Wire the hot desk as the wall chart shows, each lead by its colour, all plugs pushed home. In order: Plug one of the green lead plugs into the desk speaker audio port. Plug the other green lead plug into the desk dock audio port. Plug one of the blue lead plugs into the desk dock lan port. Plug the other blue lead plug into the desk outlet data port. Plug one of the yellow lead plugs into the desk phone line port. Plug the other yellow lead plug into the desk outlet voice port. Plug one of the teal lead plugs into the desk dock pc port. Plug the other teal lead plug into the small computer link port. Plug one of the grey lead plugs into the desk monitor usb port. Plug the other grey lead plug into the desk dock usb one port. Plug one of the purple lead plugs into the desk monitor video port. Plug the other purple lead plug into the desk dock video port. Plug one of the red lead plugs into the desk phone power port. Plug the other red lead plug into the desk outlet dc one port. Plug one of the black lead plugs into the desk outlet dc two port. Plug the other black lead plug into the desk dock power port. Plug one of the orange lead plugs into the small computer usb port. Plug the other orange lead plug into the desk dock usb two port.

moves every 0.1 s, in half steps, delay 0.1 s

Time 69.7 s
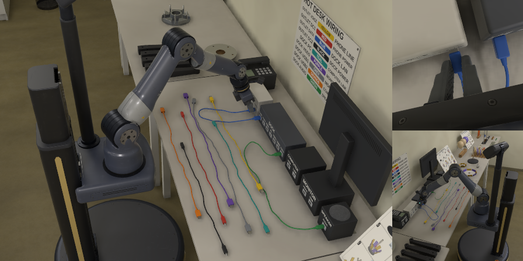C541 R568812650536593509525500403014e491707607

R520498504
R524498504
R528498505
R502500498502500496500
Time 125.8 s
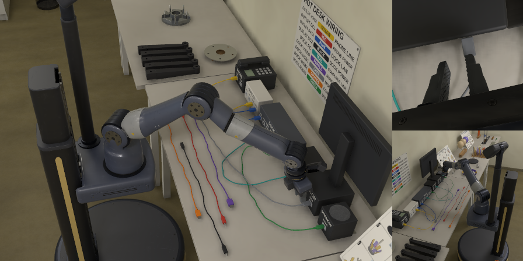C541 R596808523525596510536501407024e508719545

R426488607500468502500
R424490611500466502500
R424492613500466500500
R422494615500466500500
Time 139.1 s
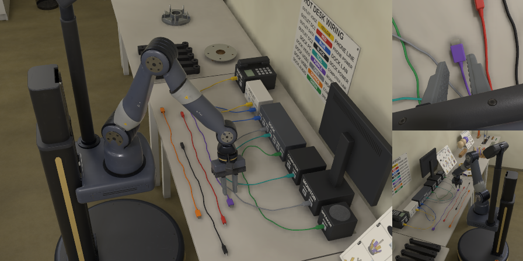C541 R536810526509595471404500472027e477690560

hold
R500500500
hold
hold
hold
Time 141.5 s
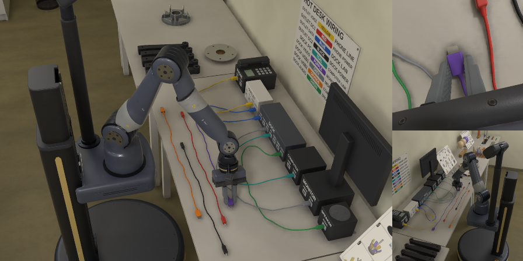C541 R537820524508595470403500475019e485695557

R500488500500498500500
R500476500500496500500
R502458500500492500500
R506446500500486500500
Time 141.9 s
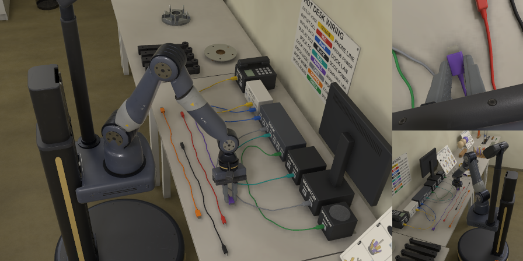C541 R537816524508595470404500473019e483694557

R524448502500476500500
R544460503500464500500
R562474505500452500500
R574484505500444500500
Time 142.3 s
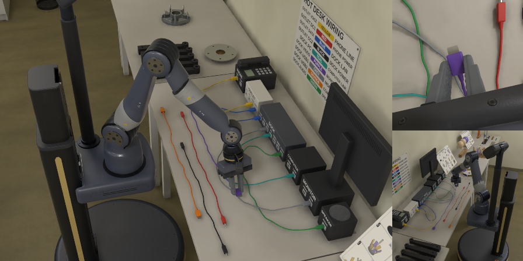C541 R544806525514595473412500453019e478691559

R580490507500440500500
R580494507500440498500
R582498507500440498500
R580500505498442498500
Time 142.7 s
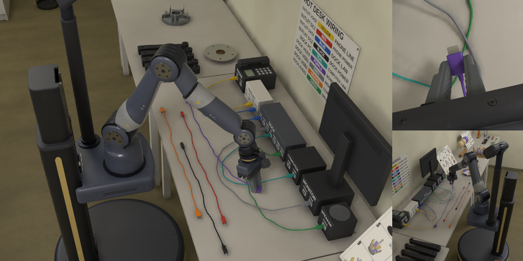C541 R562804526525595482441500419019e484694557

R580500505498440498500
R580500507500440498500
R580504507500440498500
R578508507500442498500
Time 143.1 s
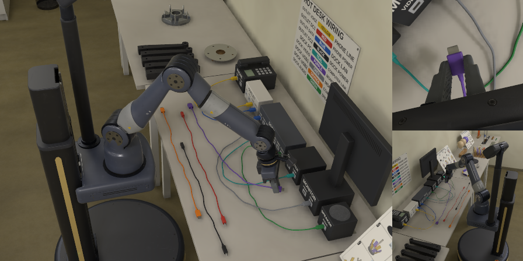C541 R580805527531595494481500402019e493701553

R570514507500448498500
R556520505500456498500
R536526503500468498500
R520530504500480500500
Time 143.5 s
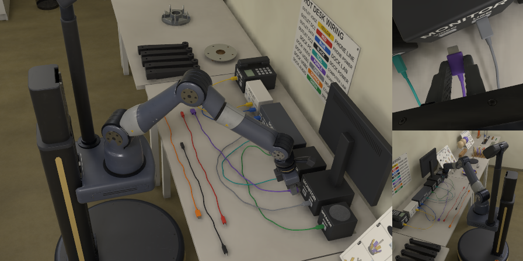C541 R594809528531595506518500402019e504712549

R508526502500488500500
R502518502
R500506500500498498500
hold
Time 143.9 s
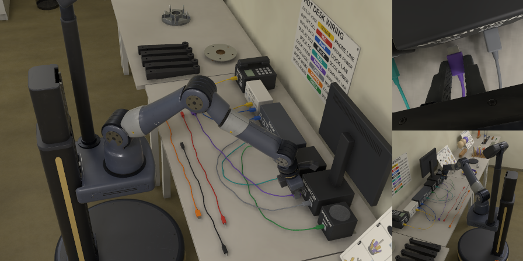C541 R596814529531595509525501403019e508717548

R498498500
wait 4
R498496500
hold
hold
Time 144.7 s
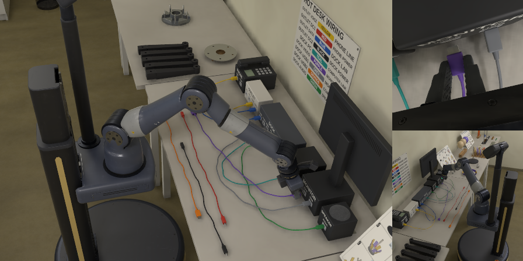C541 R596814529531595509525500403019e508717548

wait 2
R500498502
R504498502500500502500
R504498502
R504498502
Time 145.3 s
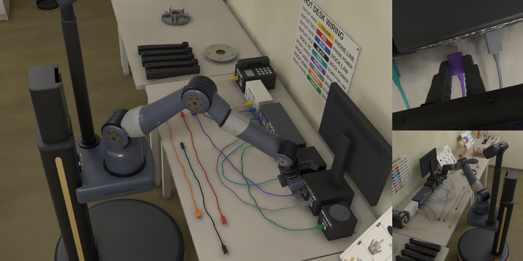C541 R597814529530595509525501403019e508717548

R506498502
R510498504
R510498504
R510498504
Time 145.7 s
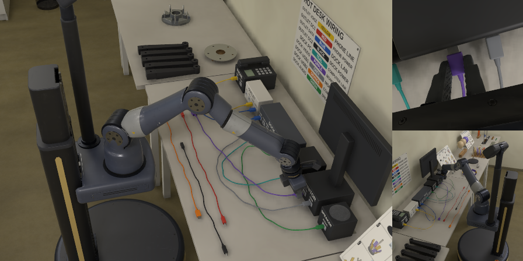C541 R598814529530595509525501403019e509719548

R512498504
R516498506
R518498506
R520500506
